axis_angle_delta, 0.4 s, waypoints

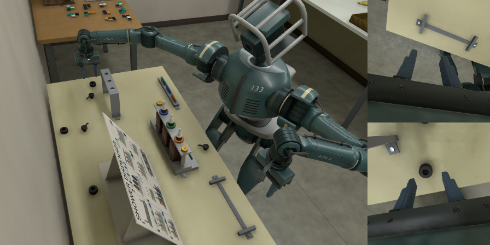R 331 -732 68, 0 0 -100, 90 -43 0, 49. L 400 290 231, 0 -1 -100, -30 -95 1, 44. Base. Camera 1009 407 995, -58 -43 -69, -67 74 9

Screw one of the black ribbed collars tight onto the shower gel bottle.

right position: -1.2 0.1 -0.3; rotation: -0.66 0.74 0.10 0.1
left position: 0.0 0.0 0.0
base: 0.0 0.0 0.0
